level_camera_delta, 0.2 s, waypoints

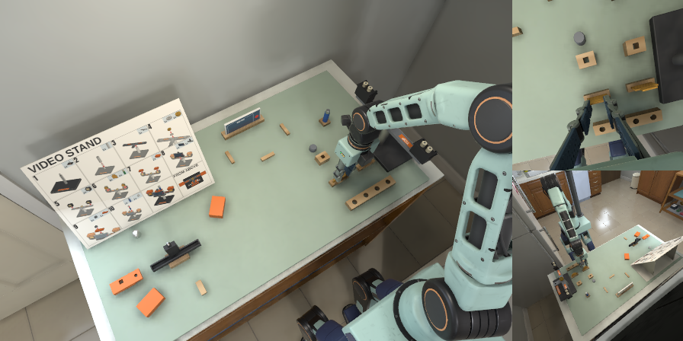R 268 913 479, 0 100 0, 86 0 51, 29. Base. Camera 987, 0 88 47, 100 0 0

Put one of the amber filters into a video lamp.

R502476505500497500472 B500500500
